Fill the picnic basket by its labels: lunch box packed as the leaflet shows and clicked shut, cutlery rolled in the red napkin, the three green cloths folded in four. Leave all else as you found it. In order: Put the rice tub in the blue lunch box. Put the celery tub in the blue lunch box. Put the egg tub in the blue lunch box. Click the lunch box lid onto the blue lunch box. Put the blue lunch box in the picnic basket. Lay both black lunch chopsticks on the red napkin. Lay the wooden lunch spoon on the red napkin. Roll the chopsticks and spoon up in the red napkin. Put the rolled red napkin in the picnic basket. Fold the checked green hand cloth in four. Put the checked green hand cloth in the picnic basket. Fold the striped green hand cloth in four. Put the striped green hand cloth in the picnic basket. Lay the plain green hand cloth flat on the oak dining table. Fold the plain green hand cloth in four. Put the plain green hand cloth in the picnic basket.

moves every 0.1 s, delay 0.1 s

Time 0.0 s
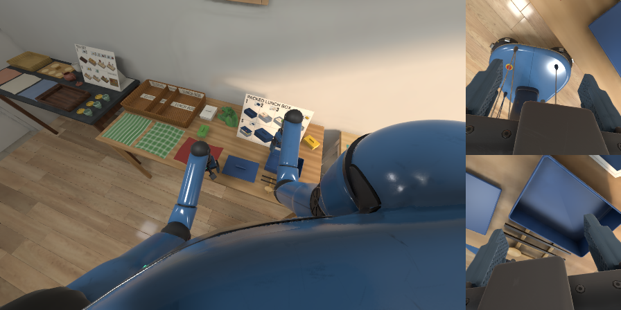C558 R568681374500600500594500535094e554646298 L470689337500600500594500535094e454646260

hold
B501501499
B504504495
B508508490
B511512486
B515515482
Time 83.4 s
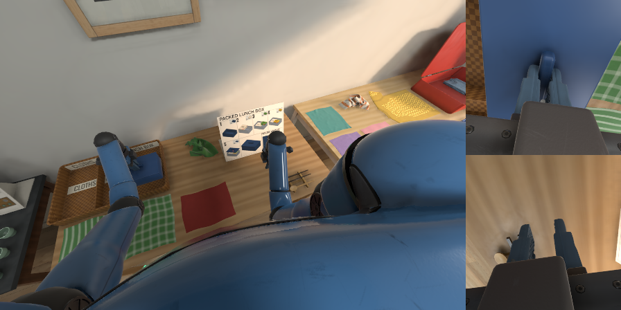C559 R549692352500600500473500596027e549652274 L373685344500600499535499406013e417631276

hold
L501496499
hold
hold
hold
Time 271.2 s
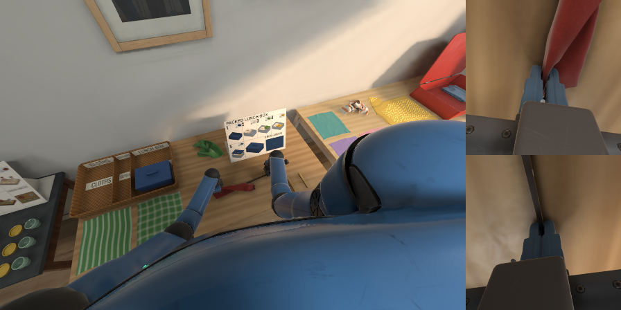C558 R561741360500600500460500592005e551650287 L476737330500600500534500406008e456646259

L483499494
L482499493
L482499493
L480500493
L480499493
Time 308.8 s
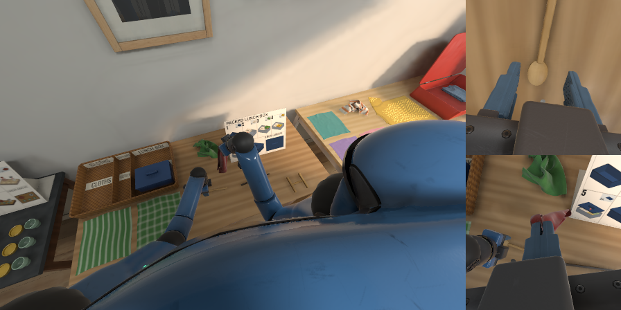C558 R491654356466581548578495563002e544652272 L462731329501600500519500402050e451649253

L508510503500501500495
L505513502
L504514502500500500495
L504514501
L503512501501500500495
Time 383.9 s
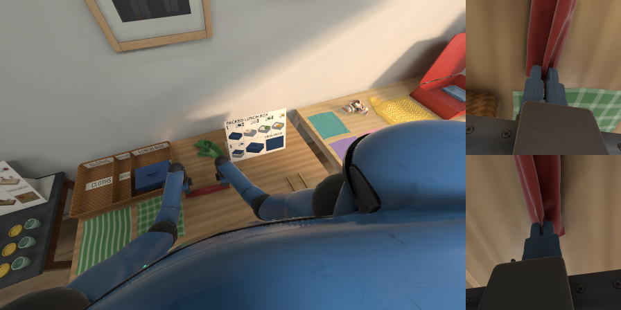C558 R489732339503599483478517596002e531648288 L434731328504598483522483404007e442644265

R499506508500501500500 L498508510
R499506507 L498509509
R499506506 L498509508501501500500
R499505506500501500500 L498508507
R499503504 L499505504
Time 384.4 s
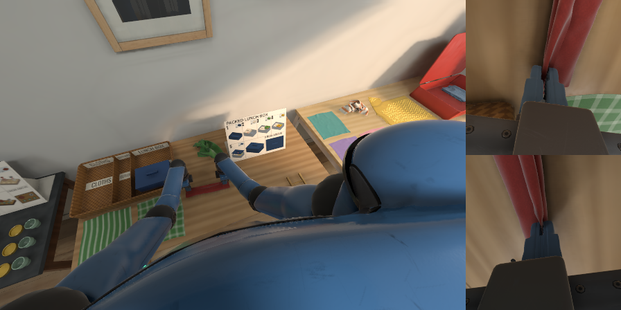C558 R489735343503598483479517596002e529646293 L433736333504598482521482404007e441639274

hold
hold
hold
hold
hold
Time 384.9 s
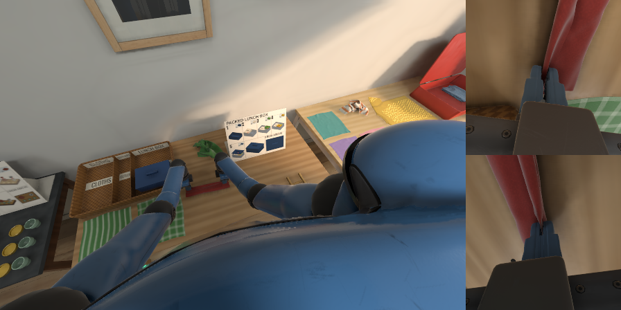C558 R488736344503598483479517596002e528645294 L433737334504598483521482404007e440638276

hold
hold
R500500502501500500510 L500500502501500500503
R499501505502500500518 L499501504502500500513
R499502506502500500500 L499501504502500500500
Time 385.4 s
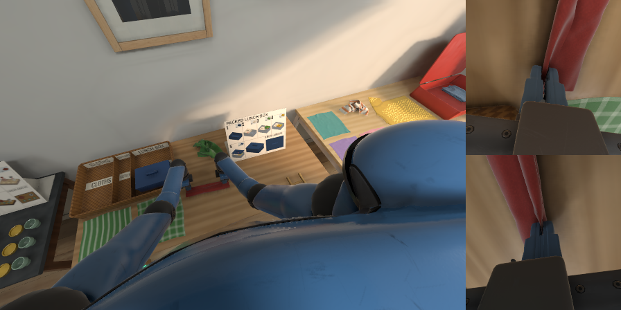C558 R489736344503599483479517596002e528645294 L433737334504599483521483404007e441638276

R499502506503500500500 L499502504502500501500
R499502507504500501500 L498502506503500501500
R498502507504500501500 L498502508504500501500
R499503508504500501500 L498502509505500501500
R499503509504500501500 L499502508505500501500
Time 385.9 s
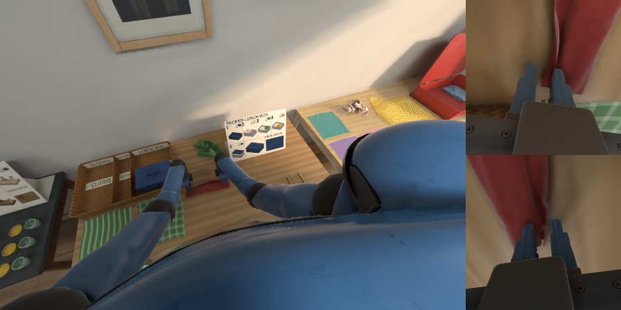C558 R487738349502599490479510597020e527645295 L432738338502599490521489403020e440637277

R498502509504500501500 L499502508504500500500
R498502509503500500500 L499502508503500500500
R498502511503500500500 L498502510503500501500
R497502512504500501500 L498502510503500501500
R498502511504500501500 L498501510503500501500
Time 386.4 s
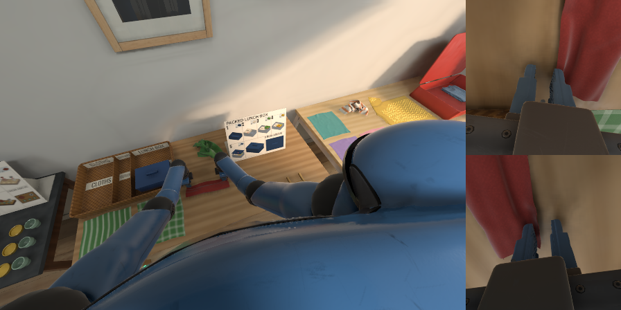C558 R487739354501600496479504598020e526644297 L431740342501600496521496402020e440635279

R498500509503500501504 L498500508503500501504
R499492505 L499492505502500500500
R500484502500500500508 L499484502501500500508
R500480501 L500481501500500500500
R501481499500500500508 L500481499500500500512
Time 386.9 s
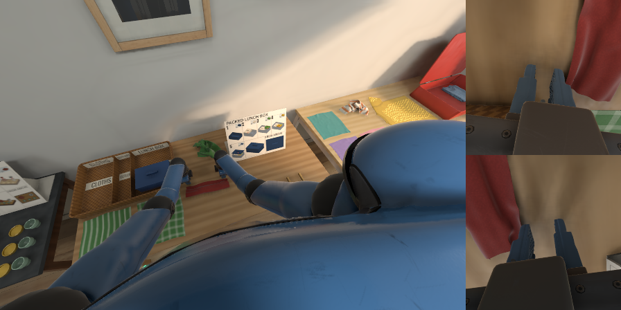C559 R486736357500600500479500598028e526644297 L430736346500600500521500402024e440636278

R505485493 L500484491
R510488486500500500512 L501489481500500500512
R514489480 L501489474
R516487477500500500508 L501487471500500500508
R515488479 L501488472
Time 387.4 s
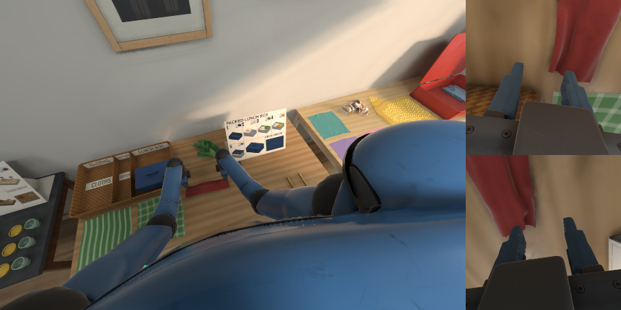C559 R490728352500600500479500598048e533648288 L430728339500600500521500402048e442645263

R512491483 L501490477
R507495490 L501495487
hold
hold
hold
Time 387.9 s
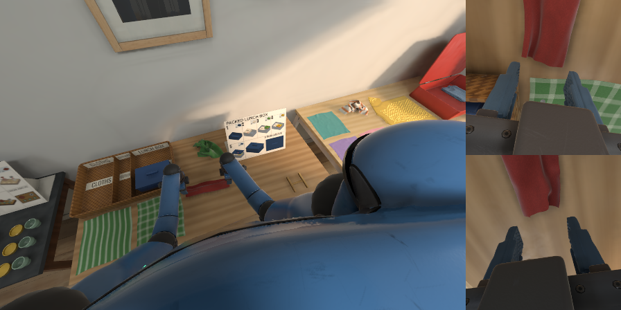C558 R495723345500600500479500598056e539651280 L431724330500600500521500402056e443649253

hold
hold
L500499499
R500499499
hold
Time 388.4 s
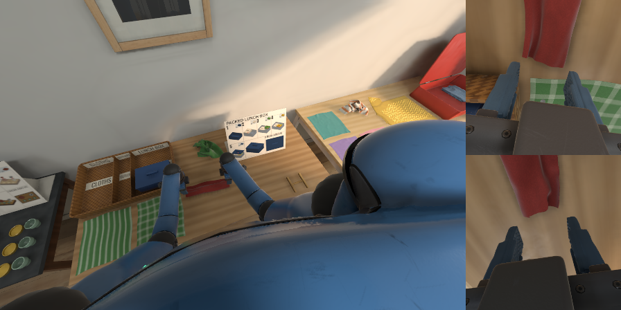C558 R495724345500600500479500598056e539651280 L431724330500600500521500402056e443649253

hold
R502499499499500503500 L507501500
R505498499498499506500 L514503501500500500503
R507497499498499508500 L520505502
R507496499498499510500 L523505502
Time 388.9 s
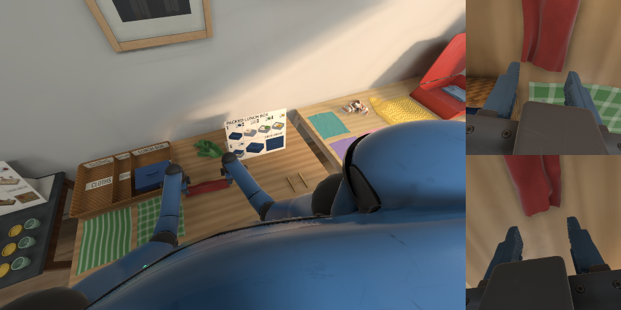C558 R496723345494600498478501598056e541651278 L435725330500600500521500402056e445649253

R508496498497499511500 L525506502
R508495498496499512500 L526507503
R508494498496499513500 L526507503500499500500
R509494498497499513500 L524506503
R510494498497498514500 L520504502
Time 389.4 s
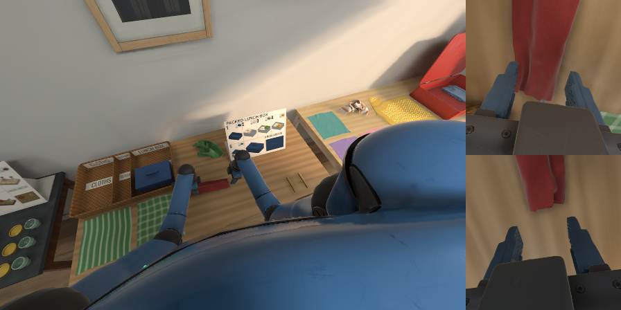C558 R500721344474596492476502597056e544652275 L448728331500600500522500402059e448648254

R511494498496498515500 L516503501
R512493497495498515500 L509502500
R511493497495498515500
R511493498495498515500 L500500500
R511492498495499515500
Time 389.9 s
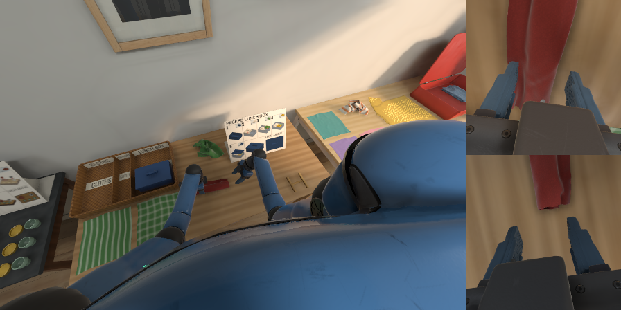C558 R506717343448584483472502596056e547652275 L454730332500600500522500402059e449648256

R512491498496499515500
R512492498496498515500
R511492498496498514500
R511492498496498514500
R510493498496499513500
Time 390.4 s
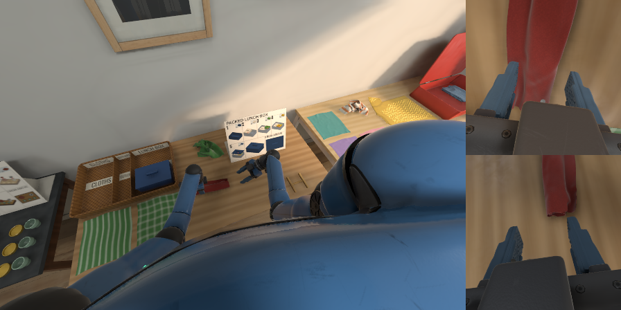C558 R512712342427564476469501595056e549651280 L454730332500600500522500402059e449648256

R510493499496499512500
R509494498497498510500
R508494499497499509500
R507495499497499509500
R506495499498499507500
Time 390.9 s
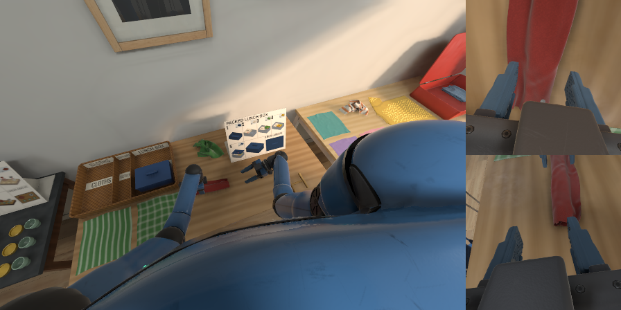C558 R518709341415544470467500594056e553650287 L454730332500600500522500402059e449648256

R504497499499499504500
hold
hold
hold
L500503500
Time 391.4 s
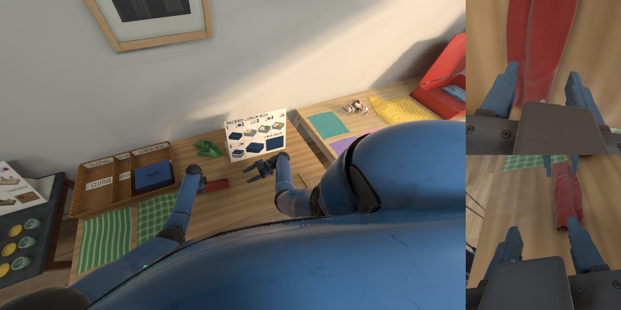C558 R520707341413537468466500594056e554649290 L455730332500600500522500402059e449648256

L501507501
L501511501
L501512501
L502512501
L502512501
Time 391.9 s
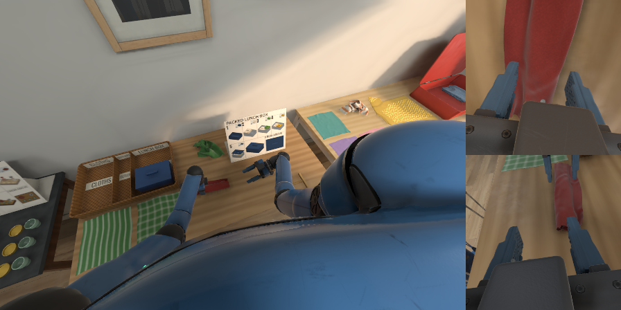C558 R520708341413537468466500594056e554649290 L455736333500600500522500402059e450647259

L501511500
L501508500
L500505500
hold
hold
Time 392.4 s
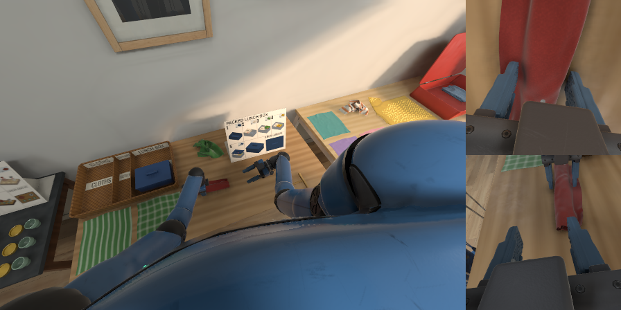C558 R520708341413537468466500594056e554649290 L455740333500600500522500402059e450646261

L500499500500500500497
hold
hold
hold
L500500499500500500497
hold
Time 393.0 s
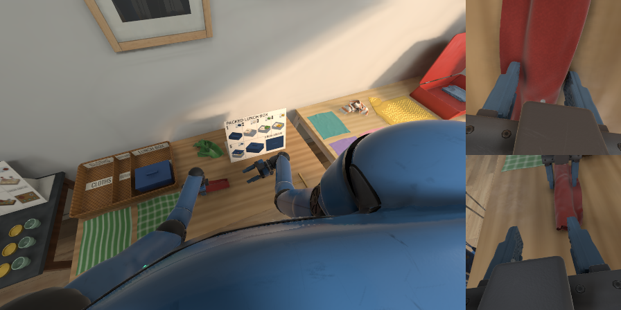C558 R520708341413537468466500594056e554649290 L455740333500600500522500402053e450646261

L500500500500500500497
hold
hold
L500500500500500500497
hold
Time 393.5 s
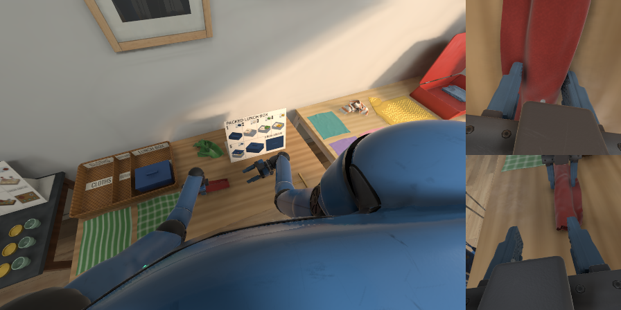C558 R520708341413537468466500594056e554649290 L455740333500600500522500402047e450646261

L500499500500500500497
hold
L500500499500500500497
hold
hold
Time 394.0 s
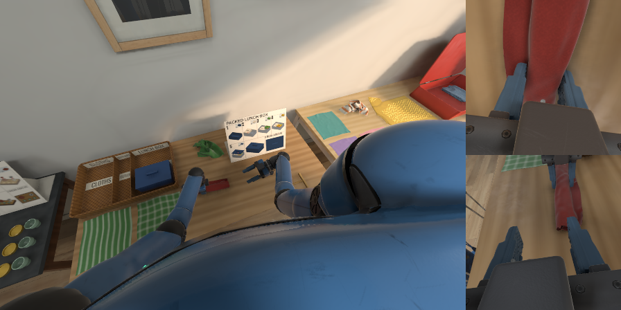C558 R520708341413537468466500594056e554649290 L455740333500600500522500402041e450646261

hold
hold
hold
hold
hold
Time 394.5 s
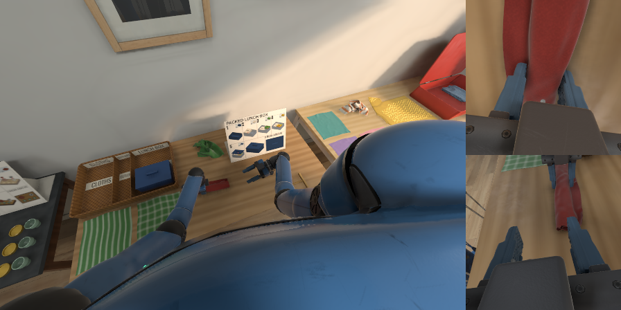C558 R520708341413537468466500594056e554649290 L455740333500600500522500402041e450646261

L500500501
hold
hold
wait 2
L500500500500500500497
hold
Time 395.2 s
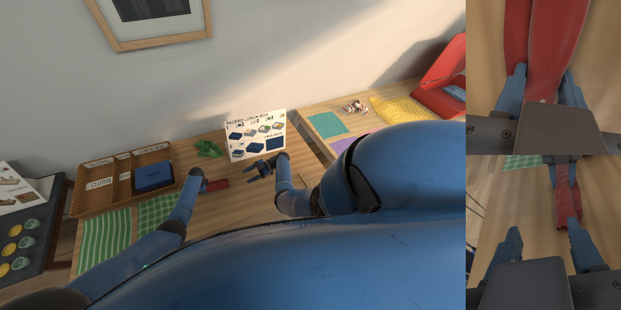C558 R520708341413537468466500594056e554649290 L455740333500600500522500402041e450646262

hold
hold
L500499500500500500497
hold
L500500500500500500497
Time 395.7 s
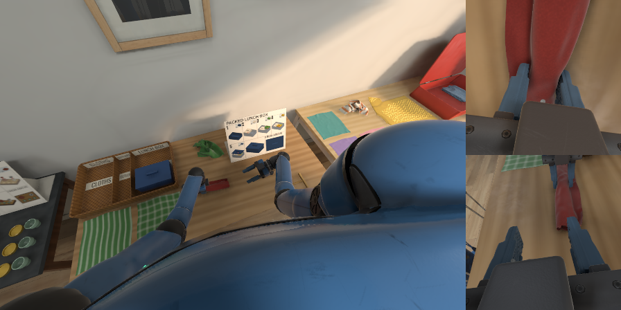C558 R520708341413537468466500594056e554649290 L455740333500600500522500402035e450645262

hold
hold
hold
L500500500500500500497
hold
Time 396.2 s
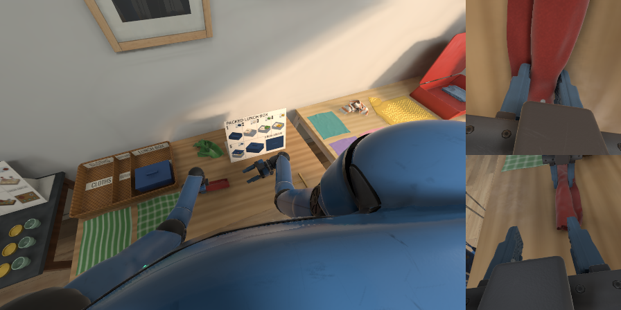C558 R520708341413537468466500594056e554649290 L455740333500600500522500402032e450645262

L500499499500500500497
hold
L500500500
hold
hold
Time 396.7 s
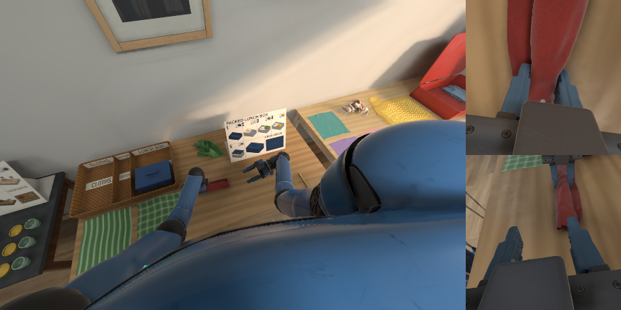C558 R520708341413537468466500594056e554649290 L455740333500600500522500402032e450645262

hold
hold
hold
L500498500
L500495500
L500493499
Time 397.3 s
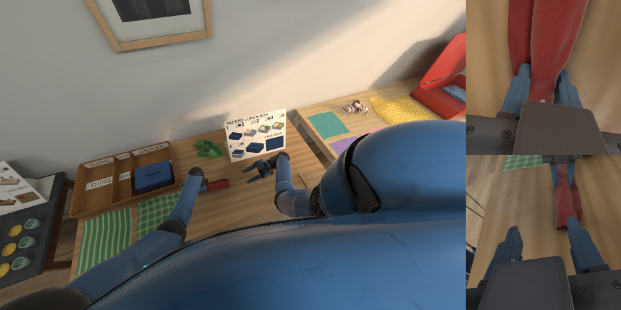C558 R520708341413537468466500594056e554649290 L455739333500600500522500402032e450646261

L500492499
L500492499
L500491500
L500491501
L500491500
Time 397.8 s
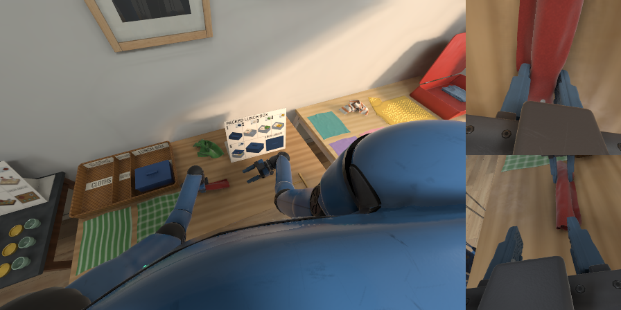C558 R520708341413537468466500594056e554649290 L455734333500600500522500402032e450647259

L500491500
L500492499
L500493499
L500494500
hold
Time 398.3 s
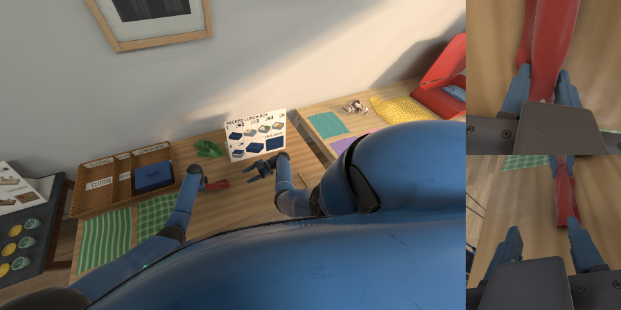C558 R520708341413537468466500594056e554649290 L455730333500600500522500402032e450647257

hold
hold
hold
hold
hold
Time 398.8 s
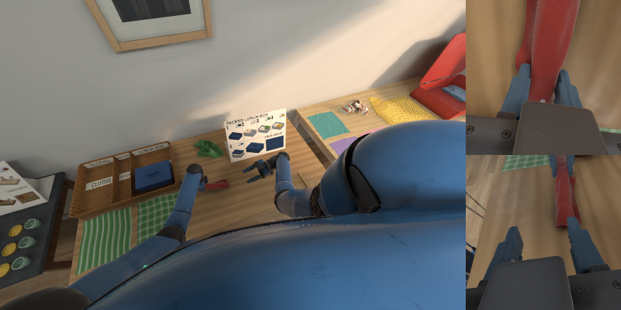C558 R520708341413537468466500594056e554649290 L455730333500600500522500402032e450647257

L500499500500500500490
L500499500500500500490
L500500500500500500490
hold
L500500500500500500490
L500500500500500500488
hold
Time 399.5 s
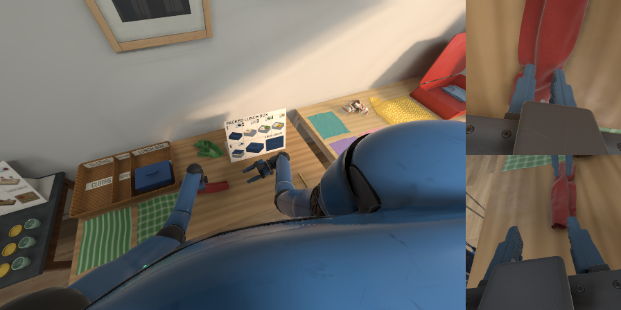C558 R520708341413537468466500594056e554649290 L455730333500600500522500402022e450647257

hold
L500499500500500500489
hold
hold
hold
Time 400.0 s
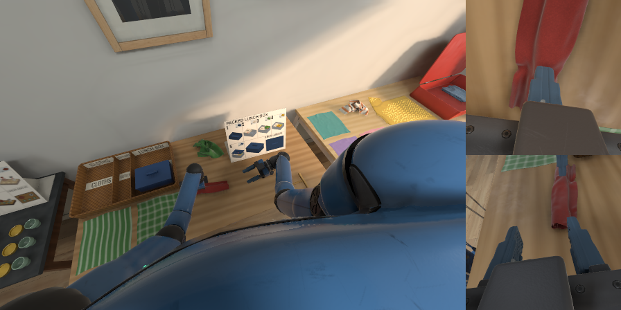C558 R520708341413537468466500594056e554649290 L455730333500600500522500402000e450647257

L500500500501500497500
L501500500501500495500
L501500500501500494500
L500500500502500493500
L500500499502500492500
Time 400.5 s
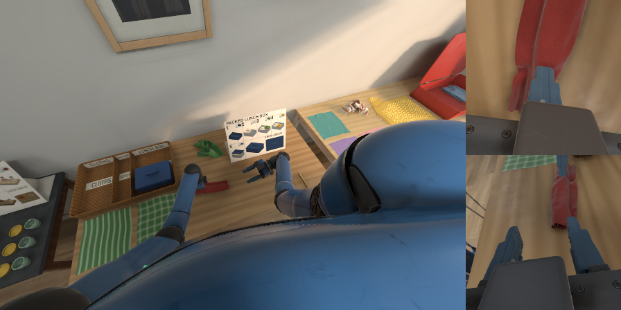C558 R520708341413537468466500594056e554649290 L456730333506600501522499402000e449648257

L501500499502500492500
L501499500502500492500
L500499500502500493500
L500499500501500494500
L501500500501500495500
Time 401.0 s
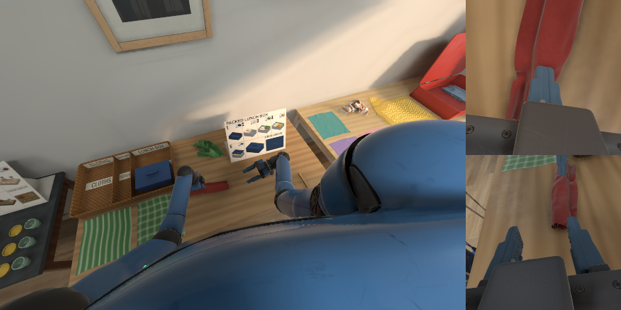C558 R520708341413537468466500594056e554649290 L456730333521598505522500402000e446648254

hold
L500500500500500499500
hold
hold
L502499499500500502510
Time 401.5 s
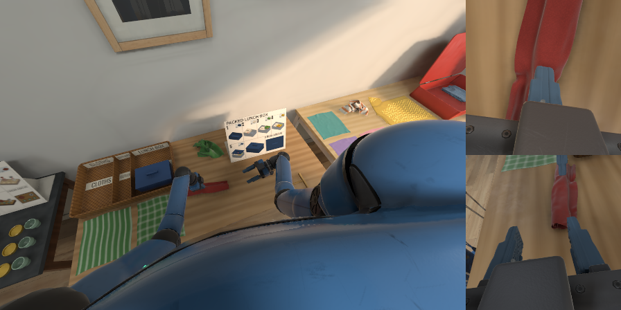C558 R520708341413537468466500594056e554649290 L456730333526597506522500402000e446648254

L504499499499500504523
L506500500498500506500
L506499500499500508539
R500500500 L506499500499500508500
L507499499498500508525
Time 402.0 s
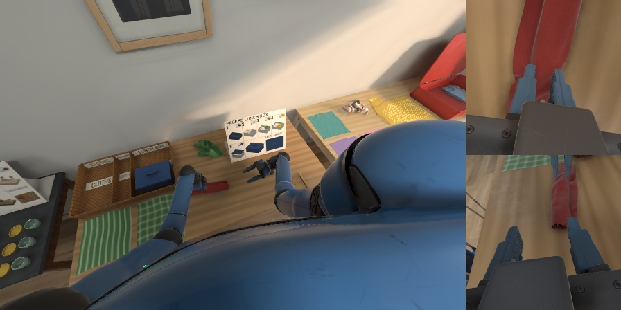C558 R520708341413537468466500594056e554649290 L458730333517598504522500402028e448648254

L507499500498501508500
L506499500498501507510
L505499499498500506500
L504499499499500505500
L502499500500500503500
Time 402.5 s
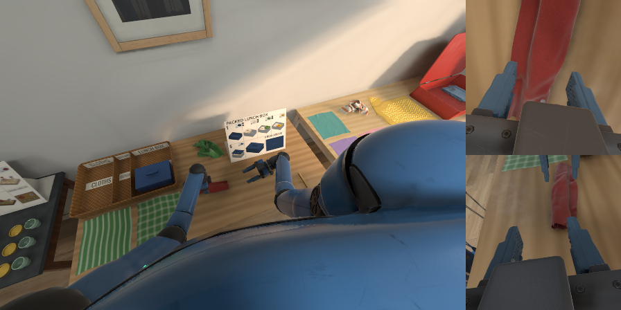C558 R520708341413537468466500594056e554649290 L462729333502600500521499402062e451647257

hold
hold
L501504500
L501509499500501500497
L501513499
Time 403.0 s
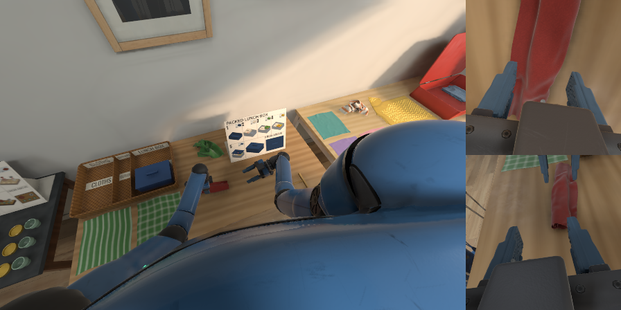C558 R520708341413537468466500594056e554649290 L462730333500600500521500402062e452647257

L501515499500501500500
L501515500500502500500
L501514500
L501512500500501500500
L501510499
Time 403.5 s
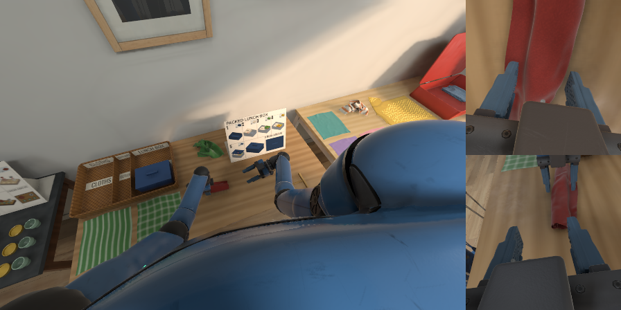C558 R520708341413537468466500594056e554649290 L463738333500600500519500402059e452646261

L501505500
L500501500
hold
L500500499500500500497
hold
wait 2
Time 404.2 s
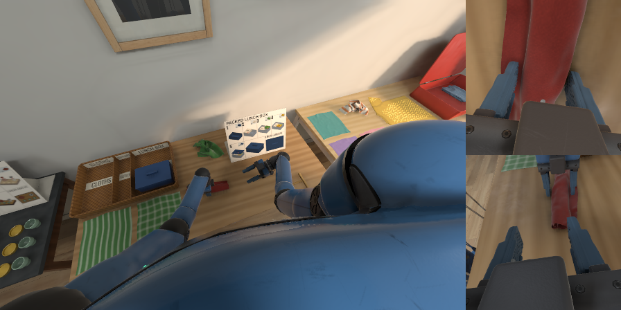C558 R520708341413537468466500594056e554649290 L463741333500600500518500402059e453645263

hold
L500500500500500500497
hold
hold
L500500500500500500497
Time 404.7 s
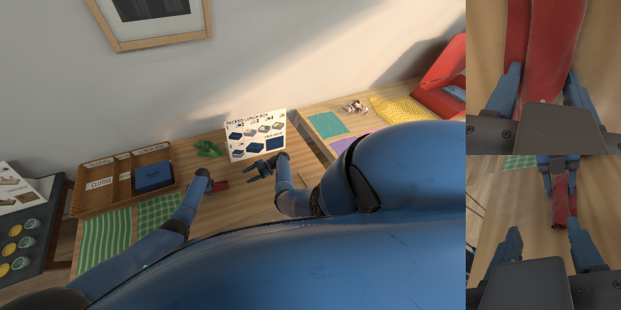C558 R520708341413537468466500594056e554649290 L463741333500600500518500402053e453645263

hold
L500500500500500500497
hold
L500500499500500500497
hold
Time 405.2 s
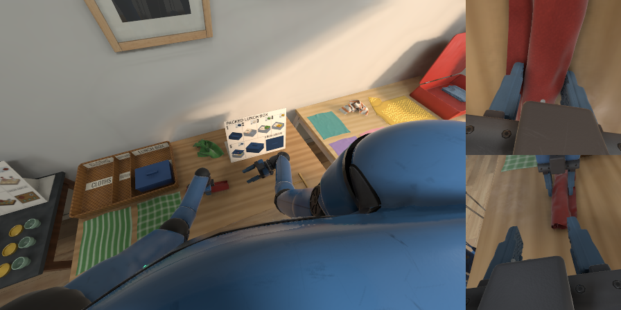C558 R520708341413537468466500594056e554649290 L463741333500600500518500402045e453645262

hold
L500500500500500500497
hold
L500500500499500500497
hold
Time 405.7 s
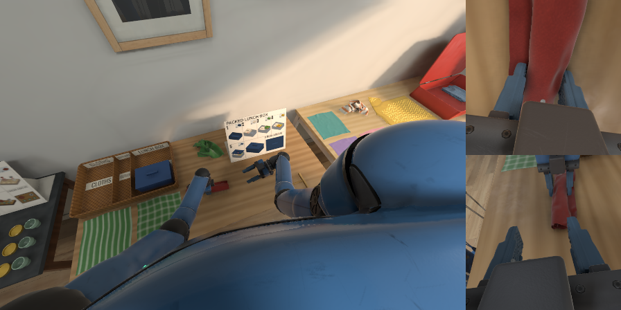C558 R520708341413537468466500594056e554649290 L463741333500600500518500402042e453645262

hold
hold
L500500500500500500497
L500500500500500500509
L500500499500500500497
